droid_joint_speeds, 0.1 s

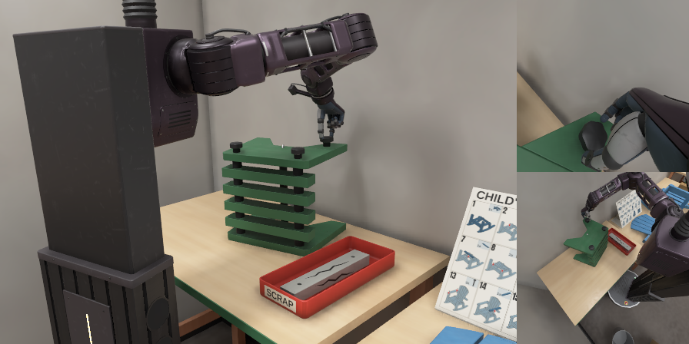R joints 103 41 -117 93 66 -56 72, 589 -178 1052, -7 1 -100, 99 -14 -7, 29, tips 13 10 105, 13 67 106, 5 36 62, -9 34 56, -18 32 50. Torso joints 763. Base. Camera -625 -671 1290, 83 50 -26, 51 -86 -4

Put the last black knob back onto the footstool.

[0.00, 0.00, 0.00, 0.00, 0.00, 0.00, 0.00, 0.74, 0.000, 0.054, -0.010, 0.000, -0.056, -0.010, 0.000, 0.000, -0.019, 0.000, -0.002, -0.014, -0.001, 0.009, -0.007, 0.000, 0.000, 0.000, 0.00]
